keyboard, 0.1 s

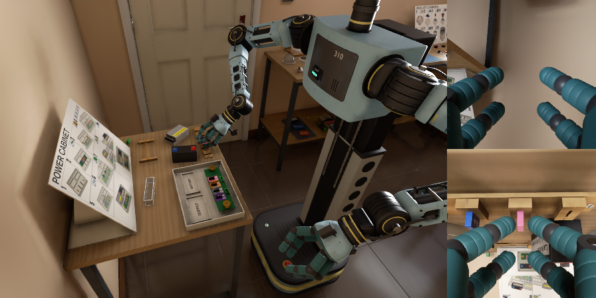R -71 694 887, -71 67 -21, 29 0 -96, 10, tips 19 -13 131, 19 13 131, -19 14 131, -19 -14 131. L 167 582 313, -76 64 -11, 14 0 -99, 30, tips 19 23 131, 19 -23 131, -19 -24 131, -19 23 131. Base. Camera 733, 1 64 77, 100 -2 0

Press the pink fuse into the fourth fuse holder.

R> x8 thumb 0 2 0 index 0 -2 0 middle 0 -2 0 ring 0 2 0 L> x1
